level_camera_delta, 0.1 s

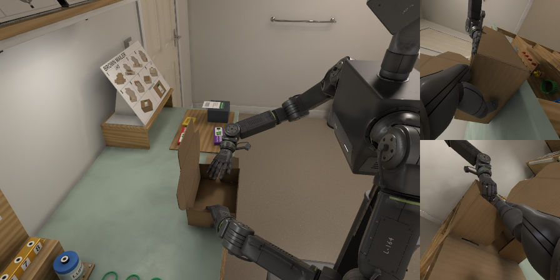R 49 728 801, -12 87 -48, -32 -49 -81, 24, tips 41 89 62, 23 121 81, 3 129 85, -15 121 82, -34 103 71. L 7 721 582, -46 83 31, -8 30 -95, 6, tips 11 -30 103, 18 -47 104, 3 -51 104, -10 -54 103, -22 -59 92. Base. Camera 1599, 0 56 83, 100 1 0

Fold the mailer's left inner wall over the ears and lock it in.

R499501500t501499500i500501499m500500500l500500500 L500510501501501502502t500500500i500499500m500499500r500499500l500498500 B500500500
